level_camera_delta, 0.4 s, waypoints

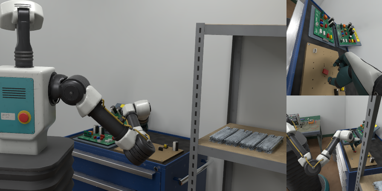R 5 539 1737, 25 96 12, -33 -3 94, 24, tips 15 20 125, 15 74 126, 6 44 74, -10 40 66, -21 39 59. Base. Camera 590, 0 18 98, 100 -3 0

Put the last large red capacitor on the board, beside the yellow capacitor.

R501497500495544530499t500500500i500500500m500500500r500500500l500500500 B500500500
